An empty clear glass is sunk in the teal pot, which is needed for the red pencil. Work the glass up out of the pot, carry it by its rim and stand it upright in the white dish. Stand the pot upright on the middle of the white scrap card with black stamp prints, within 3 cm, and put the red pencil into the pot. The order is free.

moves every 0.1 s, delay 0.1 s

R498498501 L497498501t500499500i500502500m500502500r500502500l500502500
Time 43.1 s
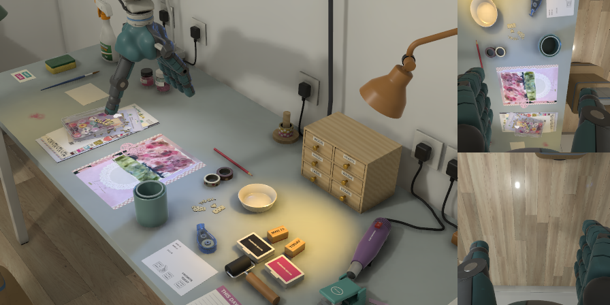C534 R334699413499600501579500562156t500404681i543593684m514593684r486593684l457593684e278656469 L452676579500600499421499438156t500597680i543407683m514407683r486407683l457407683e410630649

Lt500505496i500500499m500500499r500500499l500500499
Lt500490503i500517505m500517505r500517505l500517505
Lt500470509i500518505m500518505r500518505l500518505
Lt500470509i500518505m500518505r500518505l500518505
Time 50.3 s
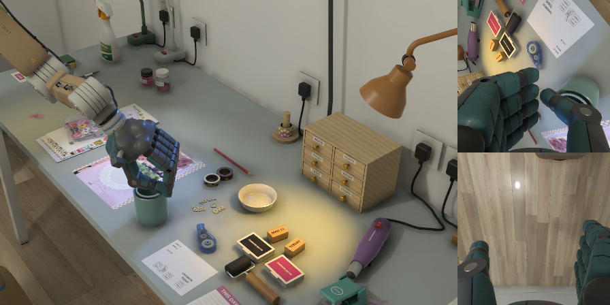C534 R334699413499600500579500562156t500404681i543593684m514593684r486593684l457593684e278656469 L463716549556583499417556496001t500525680i543498678m514498678r486498678l457498678e384685618

L495491514499481508500
L495490513499482506500
L495490512500484505500
L495491510501487505500
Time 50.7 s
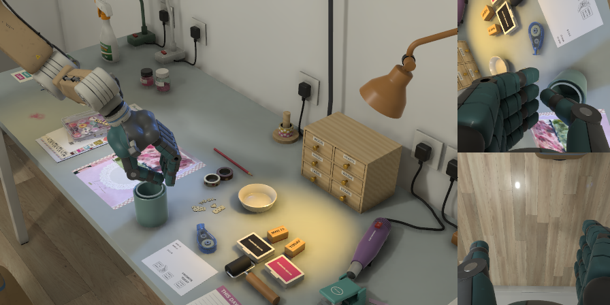C534 R334699413499600501579500562156t500404681i543593684m514593684r486593684l457593684e278656469 L461714554547588510416548474001t500525680i543498678m514498678r486498678l457498678e388682616

L495491508501489504500
L495492507501490503500
L496492506501492502500
L497494505500494502500
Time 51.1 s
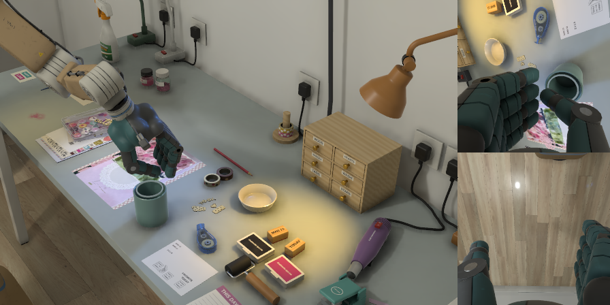C534 R334700413499600501579500562156t500404681i543593684m514593684r486593684l457593684e278656469 L460711558539590518419543460001t500525680i543498678m514498678r486498678l457498678e392678613

L497496504500496501500
hold
L498497500
hold
hold
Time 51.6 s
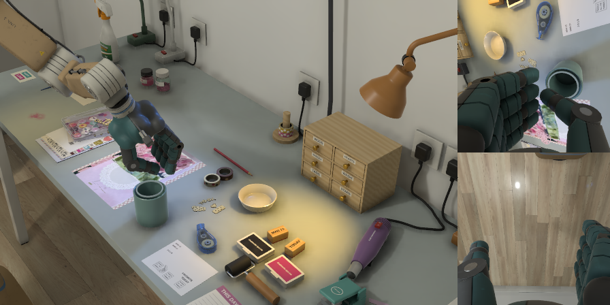C534 R334699413499600501579500562156t500404681i543593684m514593684r486593684l457593684e278656469 L459710559537591520420542457001t500525680i543498678m514498678r486498678l457498678e393678613

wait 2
L499509501
L499521501
L498525501
L498523501
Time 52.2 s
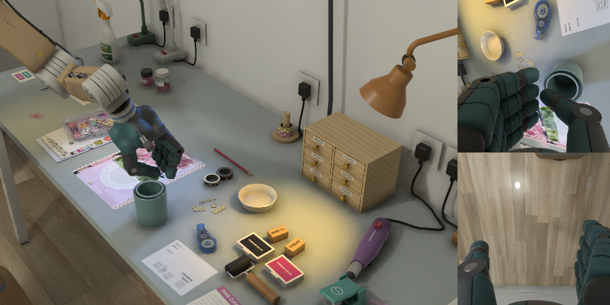C534 R334699413499600501579500562156t500404681i543593684m514593684r486593684l457593684e278656469 L459716559537591520420542457001t500525680i543498678m514498678r486498678l457498678e390680613

L498519501
L498516501
L498512500
L499508501
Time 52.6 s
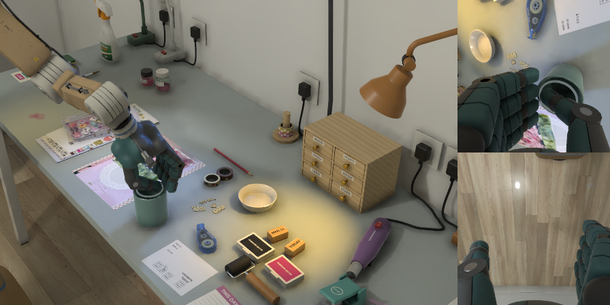C534 R334699413499600501579500562156t500404681i543593684m514593684r486593684l457593684e278656469 L459725559537591520420542457001t500525680i543498678m514498678r486498678l457498678e387683613

hold
L498501501
hold
hold
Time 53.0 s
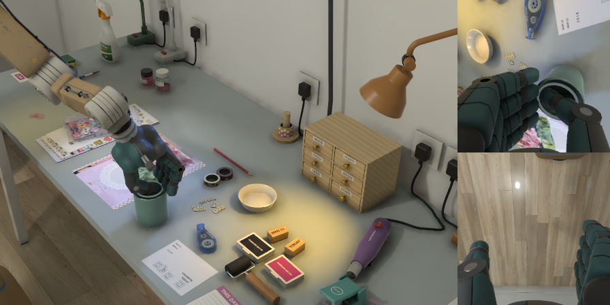C534 R334699413499600501579500562156t500404681i543593684m514593684r486593684l457593684e278656469 L459726559538590520420543457001t500525680i543498677m514498677r486498677l457498677e386683613

Lt500492500
hold
Lt500492500
Lt500492500
Lt500492500i500501500m500501500r500501500l500501500
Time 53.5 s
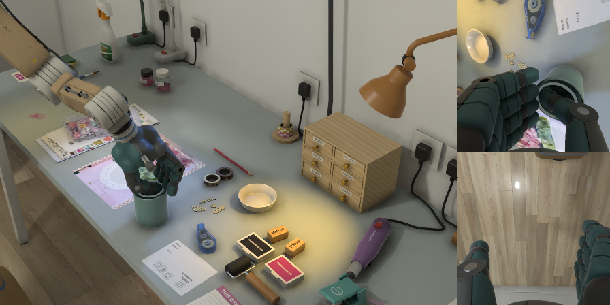C534 R334700413499600501579500562156t500404681i543593684m514593684r486593684l457593684e278656469 L459726559538591520420542457000t500521682i543497678m514497678r486497678l457497678e386683613

Lt500491499i500502499m500502499r500502499l500502499
Lt500488497i500503498m500503498r500503498l500503498
Lt500486495i500505498m500505498r500505498l500505498
L499501501t500484494i500506497m500506497r500506497l500506497
Li500508497m500508497r500508497l500507497
Li500508496m500508496r500508496l500508496
hold
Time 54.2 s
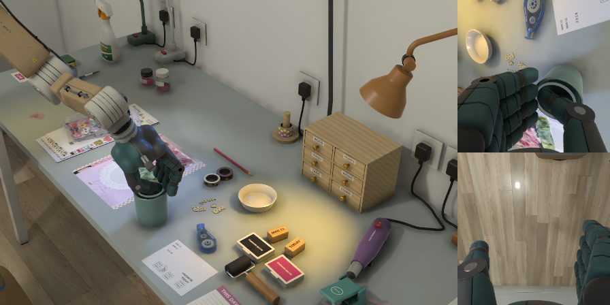C534 R334699413499600501579500562156t500404681i543593684m514593684r486593684l457593684e278656469 L459726559537591520420542457000t500519682i543497678m514497678r486497678l457497678e386683613

L499501501500499501500m500508496r500508496
L500498502498499504500
L500495502496500507500
L500492502497500506500
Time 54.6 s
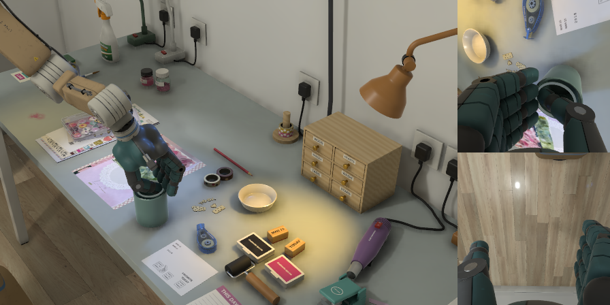C534 R334700413499600501579500562156t500404681i543593684m514593684r486593684l457593684e278656469 L459726559532593517418536456000t500519682i543498678m514498678r486498678l457498678e389681614

L499488501
L498485500
L498484500499500500500
L500485501497500505500
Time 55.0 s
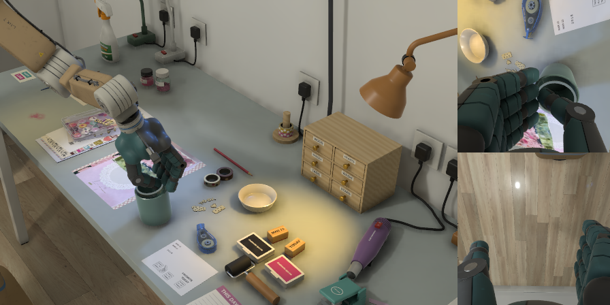C534 R334699413499600500579500562156t500404681i543593684m514593684r486593684l457593684e278656469 L459723559529594516417533455000t500519682i543498678m514498678r486498678l457498677e391679615

L501487501494500511500
L502489501492500514500
L501490502492500515500
L501489502492499515500
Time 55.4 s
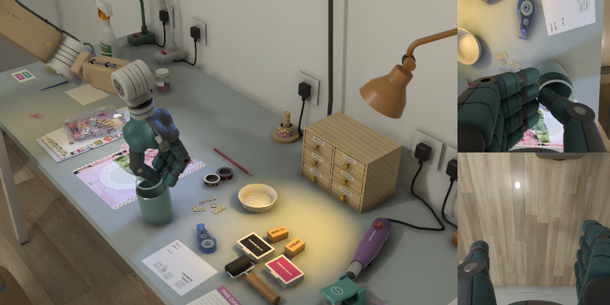C534 R334699413499600501579500562156t500404681i543593684m514593684r486593684l457593684e278656469 L460718559511599506412512453000t500519682i543499677m514499677r486499677l457499677e400669619

L500488501491499515500
L500488501491500515500
L500487502492500514500
L500478501495500509500
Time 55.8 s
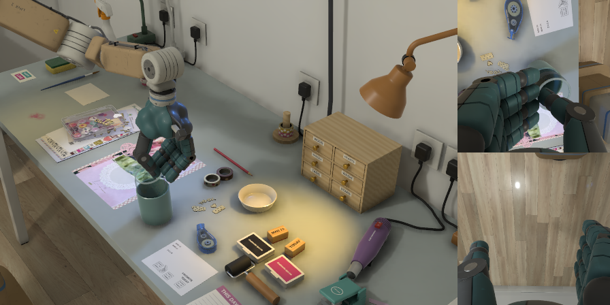C534 R334699413499600500579500562156t500404681i543593684m514593684r486593684l457593684e278656469 L460715559490599495412489453000t500519682i543499677m514499677r486499677l457499677e405663620

L499469500497500504500
L498467500
L498472501
L498483501
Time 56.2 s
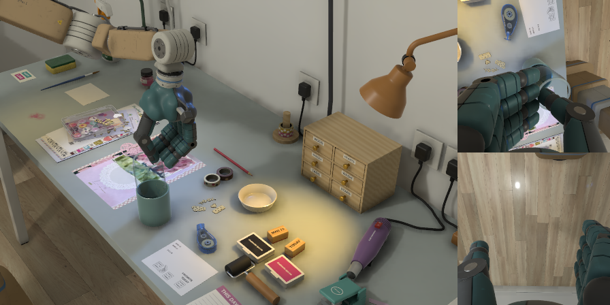C534 R334699413499600501579500562156t500404681i543593684m514593684r486593684l457593684e278656469 L460704559485598492413483453000t500519682i543499677m514499677r486499677l457499677e409656621

hold
hold
hold
hold
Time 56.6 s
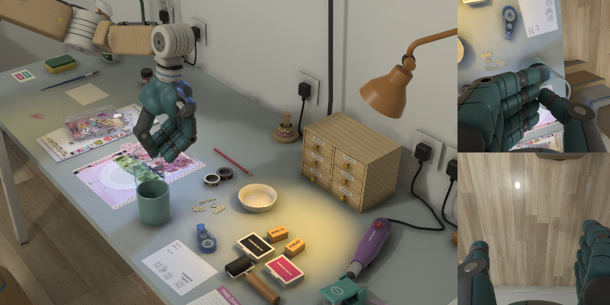C534 R334700413499600501579500562156t500404681i543593684m514593684r486593684l457593684e278656469 L460701559484598492413482453000t500519682i543499677m514499677r486499677l457499677e410654621

L505497503500492500500
L512498506499484500500
L515499507498482500500
L514499507499482500500
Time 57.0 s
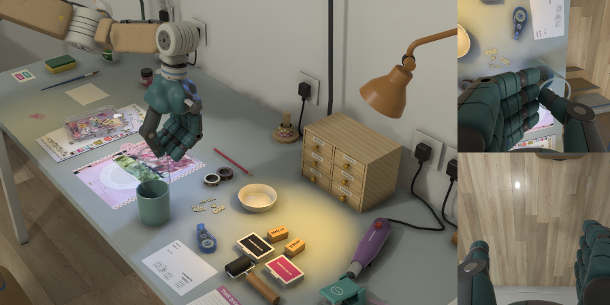C534 R334699413499600501579500562156t500404681i543593684m514593684r486593684l457593684e278656469 L464701561486598489421482441000t500519682i543499677m514499677r486499677l457499677e411653622

L515499507499482499500
L515499506499482499500
L514499506499482500500
L514498506498482500500
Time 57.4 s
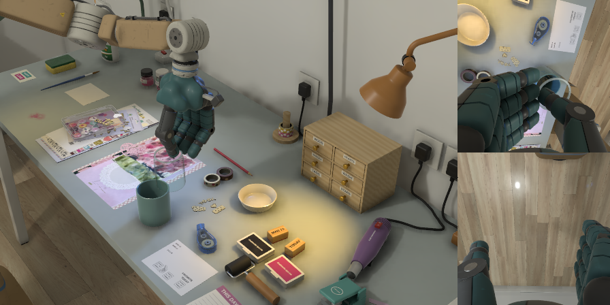C534 R334699413499600501579500562156t500404681i543593684m514593684r486593684l457593684e278656469 L471702563489598484440481422000t500519682i543499677m514499677r486499677l457499677e412651623

L514498507498482499500
L514499507499482499500
L514499506499482499500
L514498505499482499500
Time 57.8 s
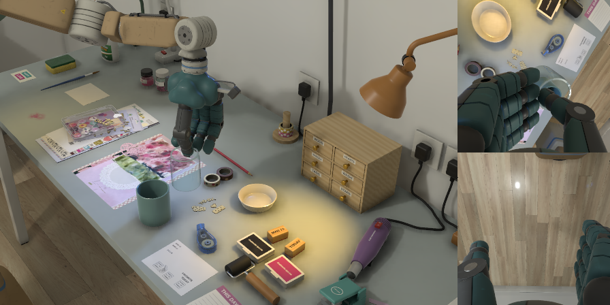C534 R334699413499600501579500562156t500404681i543593684m514593684r486593684l457593684e278656469 L480703566495598479467479408000t500519682i543499677m514499677r486499677l457499677e412648625

L513499506499482500500
L513499506499482500500
L514499507499482499500
L514498507499482499500
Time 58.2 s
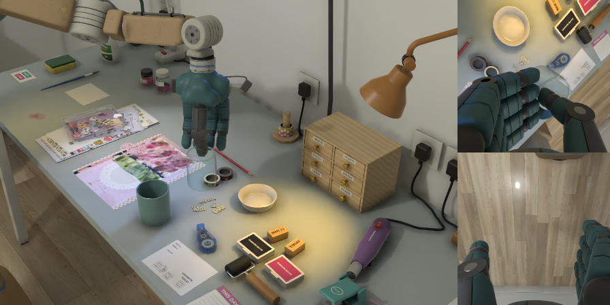C534 R334699413499600501579500562156t500404681i543593684m514593684r486593684l457593684e278656469 L487704568500597477493477403000t500519682i543499677m514499677r486499677l457499677e413647624

L514498507498482499500
L514498506498483499500
L514498506499482499500
L513498505499482499500
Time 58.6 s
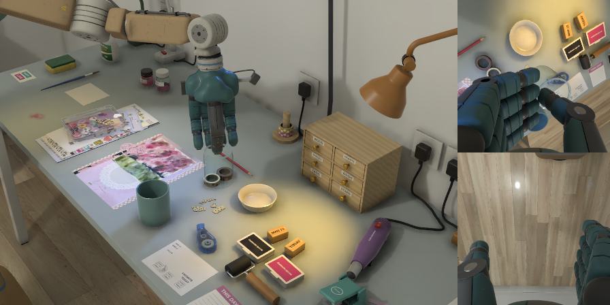C534 R334699413499600500579500562156t500404681i543593684m514593684r486593684l457593684e278656469 L493704570506597476516476404000t500519682i543499677m514499677r486499677l457499677e414646624

L513499506499482499500
L513499506499482500500
L513498506499482500500
L513498506499482499500
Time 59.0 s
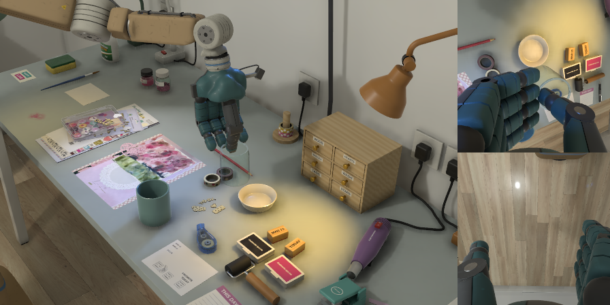C534 R334699413499600500579500562156t500404681i543593684m514593684r486593684l457593684e278656469 L501705573512597478545475414000t500519682i543499677m514499677r486499677l457499677e415644620

L513498505499482499500
L513499506499482499500
L513498506499483499500
L511498505499484499500
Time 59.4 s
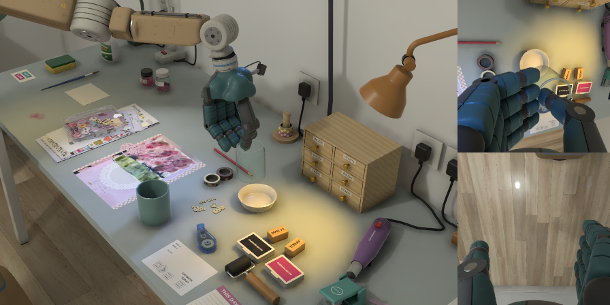C534 R334699413499600500579500562156t500404681i543593684m514593684r486593684l457593684e277656469 L507706575517596480564473428000t500519682i543499677m514499677r486499677l457499677e416642617

L505497503499490499500
hold
hold
hold
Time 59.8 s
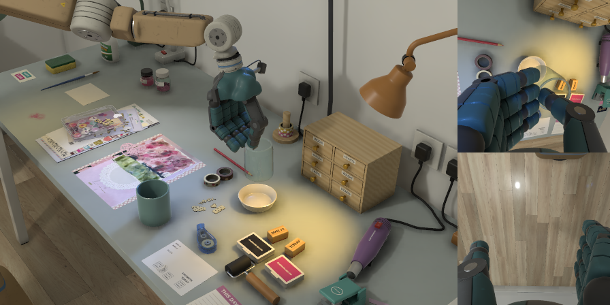C534 R334700413499600501579500562156t500404681i543593684m514593684r486593684l457593684e277656469 L511706575520596481572473436000t500519682i543499677m514499677r486499677l457499677e417640613

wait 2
L496497500
hold
L495496500
hold
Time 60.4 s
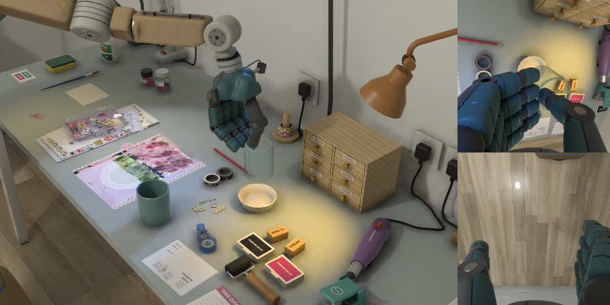C534 R334700413499600501579500562156t500404681i543593684m514593684r486593684l457593684e277656469 L511706575520596481572473436000t500519682i543499677m514499677r486499677l457499677e417641614

hold
hold
R498501501 L497499501
R498508501e505503499 L497506501e502505488
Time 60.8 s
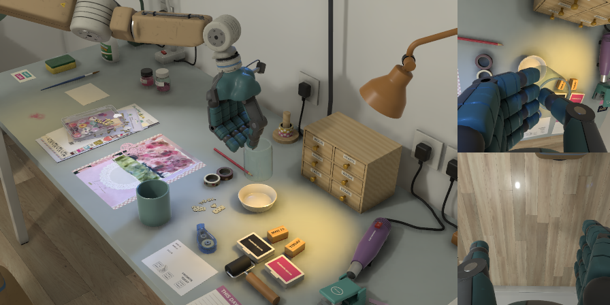C534 R334699413499600501579500562156t500404681i543593684m514593684r486593684l457593684e277656469 L510706575520596481572473436000t500519682i543499677m514499677r486499677l457499677e417641614

R498516501e505512499 L496515501e502515490
R498522501e505517499 L496521501e502520490
R499521500e505517499 L497519500e502518490
R498518500e505516498 L497515501e502517491
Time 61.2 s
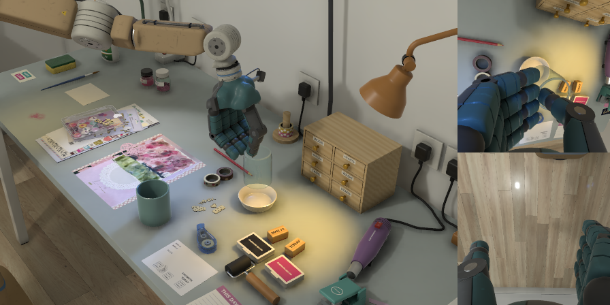C534 R334708413499600501579500562156t500404681i543593684m514593684r486593684l457593684e277665469 L510714575520596481572473436000t500519682i543499677m514499677r486499677l457499677e417650613

R498510501e505511498 L496508501e502513492
R498501501
hold
hold
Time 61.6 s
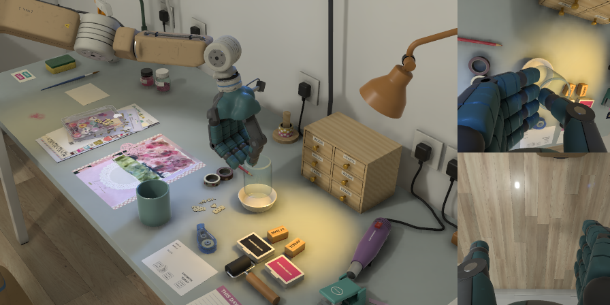C534 R334712413499600501579501562156t500404681i543593684m514593684r486593684l457593684e277670468 L510718575520596481572473436000t500519682i543499677m514499677r486499677l457499677e417654615

hold
hold
L496505502500500499500
L494513503
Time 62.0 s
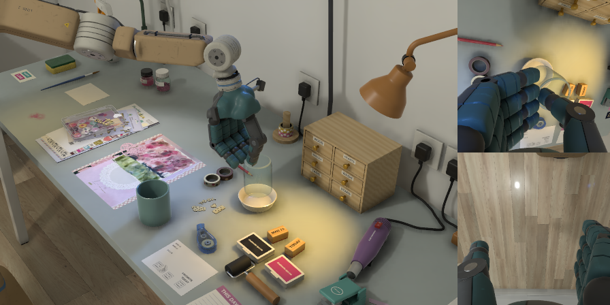C534 R334712413499600501579500562156t500404681i543593684m514593684r486593684l457593684e277669469 L510718575520596481572472436000t500519682i543499677m514499677r486499677l457499677e417654615

L494516503500499499500
L496513502
L496506501
L496500500
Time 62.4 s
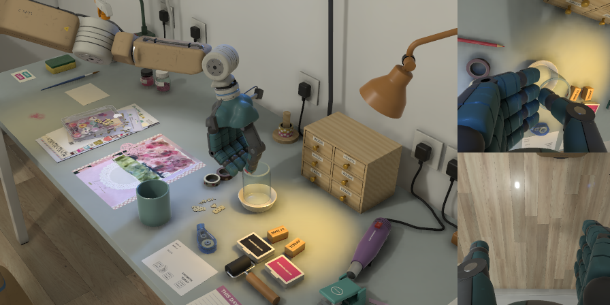C534 R334712413499600501579500562156t500404681i543593684m514593684r486593684l457593684e277669469 L510726576521596482572472436000t500519682i543499677m514499677r486499677l457499677e415657615

hold
hold
hold
L497499501
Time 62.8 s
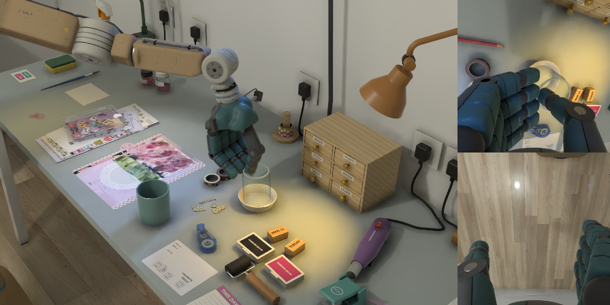C534 R334712413499600501579500562156t500404681i543593684m514593684r486593684l457593684e277669469 L509726576521596482572472436000t500519682i543499677m514499677r486499677l457499677e415657615

L497501501
L497502501
L497501501
L496501501
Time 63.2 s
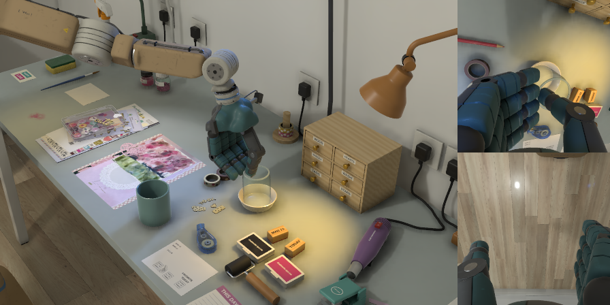C534 R334712413499600501579500562156t500404681i543593684m514593684r486593684l457593684e277669469 L510728576521596482572472436000t500519682i543499677m514499677r486499677l457499677e415657614

L496496501
L496496501
hold
hold
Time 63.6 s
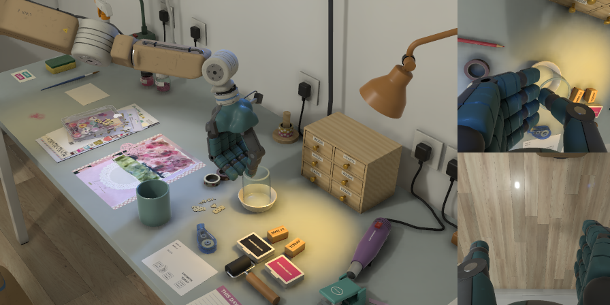C534 R334712413499600501579500562156t500404681i543593684m514593684r486593684l457593684e278669469 L510728576521596482572472436000t500519682i543499677m514499677r486499677l457499677e415658614

hold
hold
Lt500499498i500486507m500485507r500485507l500485507
Lt500505497i500480506m500480507r500480507l500480506
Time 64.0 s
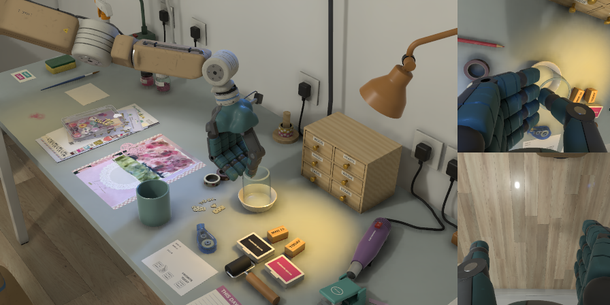C534 R334712413499600501579500562156t500404681i543593684m514593684r486593684l457593684e278669469 L510728576521596482572472436000t500519682i543499677m514499677r486499677l457499677e415658614

Lt500512497i500479505m500470507r500470507l500479505
Lt500520498i500482502m500476503r500475503l500482502
Lt500526498i500482501m500480501r500480501l500482501
Lt500524498i500486500m500486500r500486500l500486500
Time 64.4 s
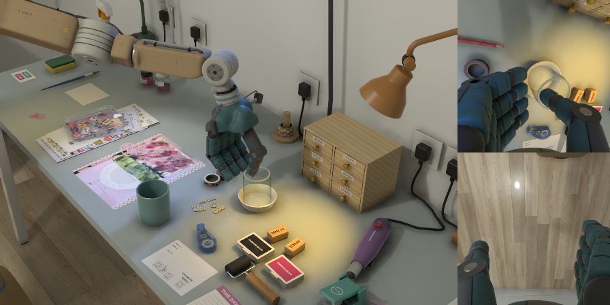C534 R334712413499600501579500562156t500404681i543593684m514593684r486593684l457593684e278669469 L510728576521596482572472436031t500530680i543473684m514473684r486473684l457473684e415658614

Lt500511500
Lt500501501
Lm500499500r500499500
hold
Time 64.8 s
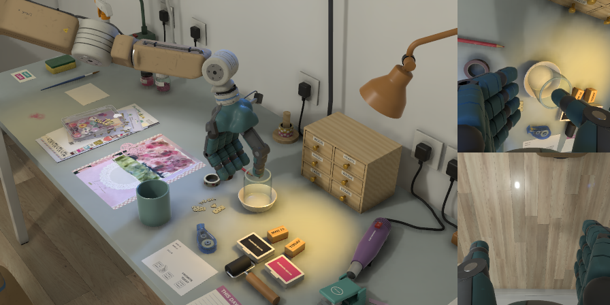C534 R334712413499600501579500562156t500404681i543593684m514593684r486593684l457593684e278669469 L510728576521596482572472436057t500545679i543462684m514462684r486462684l457462684e415658614

L497496501
L497489501
L496481501
L496478501
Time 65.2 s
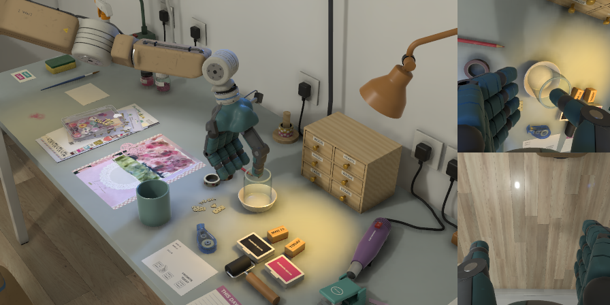C534 R334712413499600501579500562156t500404681i543593684m514593684r486593684l457593684e278669469 L510727576521596482572472437054t500542680i543462684m514462684r486462684l457462684e415657614

L497481501
L498488501
hold
hold
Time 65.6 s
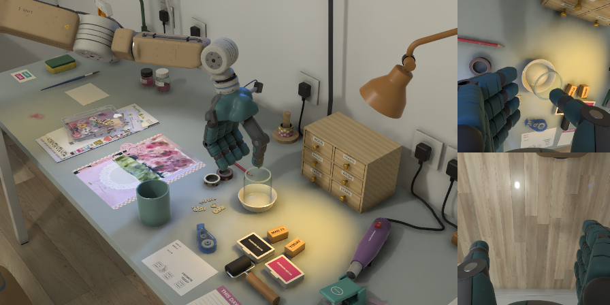C534 R334712413499600501579500562156t500404681i543593684m514593684r486593684l457593684e278669469 L510720576521596482572472437054t500542680i543462684m514462684r486462684l457462684e416656616

hold
L485496496503508499500t500502500i500497500m500497500r500497500l500497500
L472496491505515498500t500508500i500492500m500492500r500492500l500492500
L467497490505518498500t500514500i500486500m500486500r500486500l500486500
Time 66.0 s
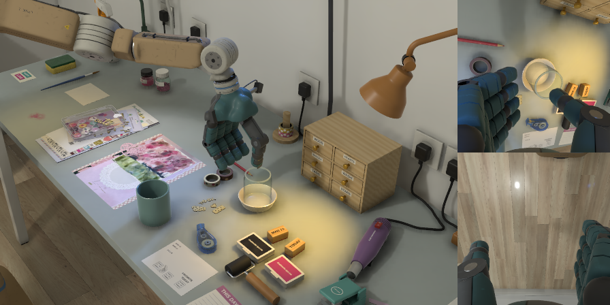C534 R334712413499600501579500562156t500404681i543593684m514593684r486593684l457593684e278669469 L506720575521596483566473430055t500542680i543461684m514461684r486461684l457461684e414659621

L468497490505518498500t500518500i500483500m500483500r500483500l500483500
L468497490505518499500t500520500i500481500m500481500r500481500l500481500
L469497490505518499500t500521500i500481500m500481500r500481500l500481500
L469497490505518499500
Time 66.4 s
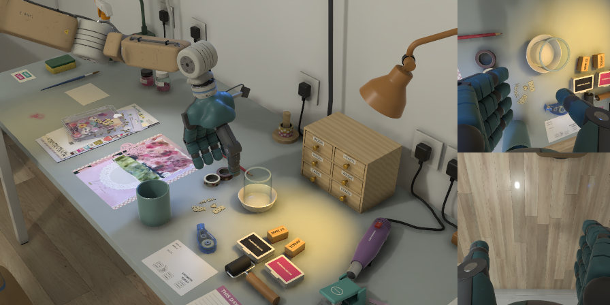C534 R334712413499600501579500562156t500404681i543593684m514593684r486593684l457593684e278669468 L493719570520597486544478413091t500559681i543442684m514442684r486442684l457442684e410664629

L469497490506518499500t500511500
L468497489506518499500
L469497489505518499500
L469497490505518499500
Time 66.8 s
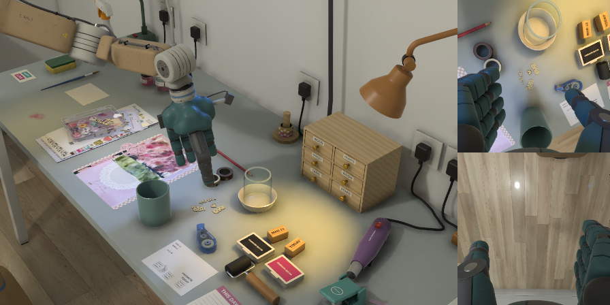C534 R334712413499600501579500562156t500404681i543593684m514593684r486593684l457593684e278669469 L479719566519598489519485403114t500571681i543432684m514432684r486432684l457432684e407668632

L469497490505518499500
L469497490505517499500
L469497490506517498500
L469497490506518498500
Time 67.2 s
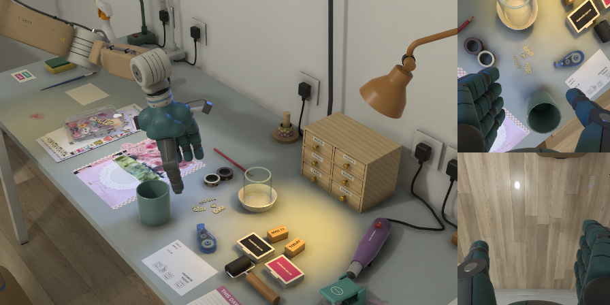C534 R334712413499600501579500562156t500404681i543593684m514593684r486593684l457593684e278669469 L466718561520598492492493401115t500572681i543431684m514431684r486431684l457431684e404673632

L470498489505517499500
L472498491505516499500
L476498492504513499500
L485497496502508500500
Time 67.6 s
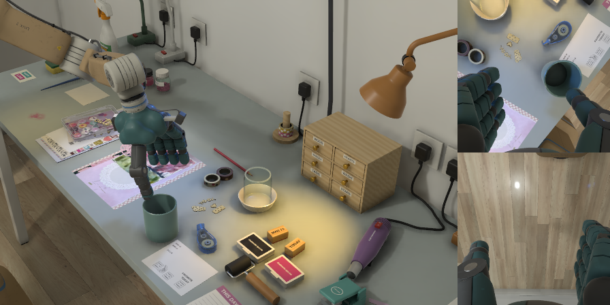C534 R334712413499600501579500562156t500404681i543593684m514593684r486593684l457593684e278669469 L454718557521598495467502406115t500572681i543431684m514431684r486431684l457431684e401679630

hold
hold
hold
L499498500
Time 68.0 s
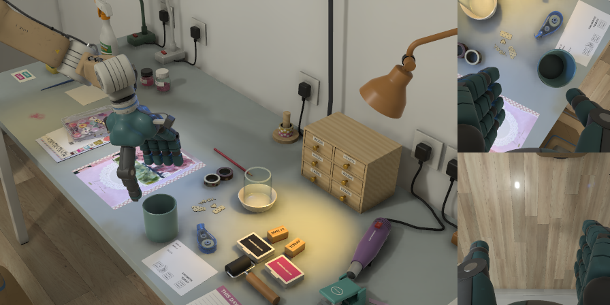C534 R334712413499600501579500562156t500404681i543593684m514593684r486593684l457593684e278669469 L452718556521598495462503407115t500572681i543431684m514431684r486431684l457431684e400679630

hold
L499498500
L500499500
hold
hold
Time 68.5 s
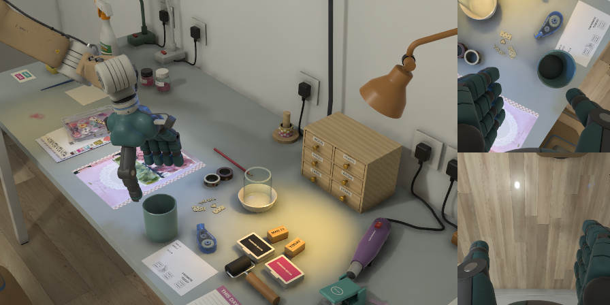C534 R334712413499600501579500562156t500404681i543593684m514593684r486593684l457593684e278669469 L452718556521598495462503407115t500572681i543431684m514431684r486431684l457431684e400679629

hold
L503498490500505500500
L507498480500510500500
L509498474500513500500
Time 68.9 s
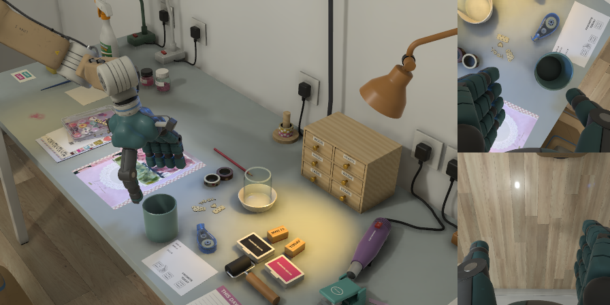C534 R334712413499600500579500562156t500404681i543593684m514593684r486593684l457593684e278669469 L454718552520598493456503410115t500572681i543431684m514431684r486431684l457431684e401680624

L509498474500513500500
L508497478500511499500
L506497484500509499500
L502498491
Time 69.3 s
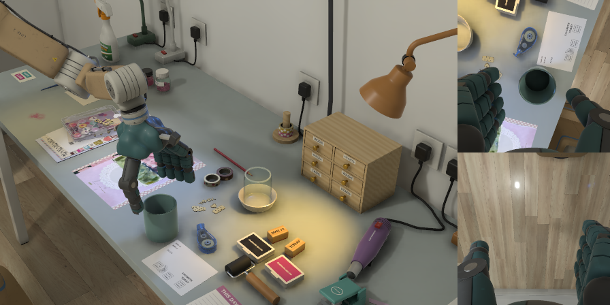C534 R334712413499600500579500562156t500404681i543593684m514593684r486593684l457593684e278669469 L458718542518598491441503420115t500572681i543431684m514431684r486431684l457431684e402681614

hold
hold
hold
hold
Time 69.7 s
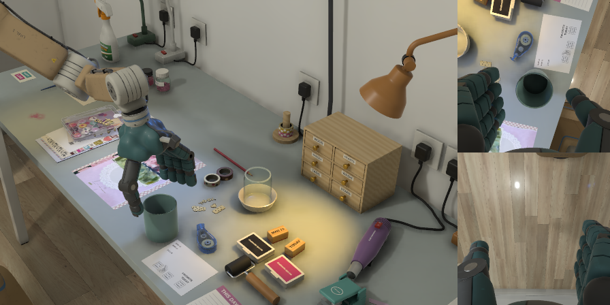C534 R334712413499600501579500562156t500404681i543593684m514593684r486593684l457593684e278669469 L458718541519598490440503420115t500572681i543431684m514431684r486431684l457431684e402681613

hold
L499497501
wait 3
L498509502t500495500i500504500m500504500r500504500l500504500
L498519503t500490500i500510500m500510500r500510500l500510500
